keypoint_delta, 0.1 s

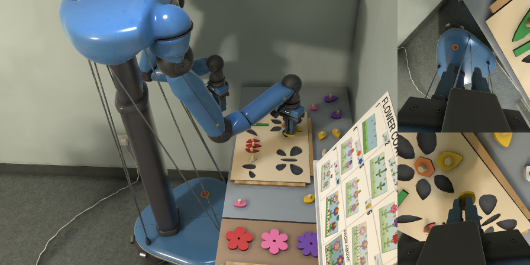R 234 1115 1245, 0 100 -1, 74 -1 -68, 11. L -45 1112 1444, 0 100 0, 54 0 -84, 35. Base. Camera 1185, -8 65 75, 99 13 0

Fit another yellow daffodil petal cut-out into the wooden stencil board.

R483500555510500497487501505 L500500500500500500500500500 B500500500
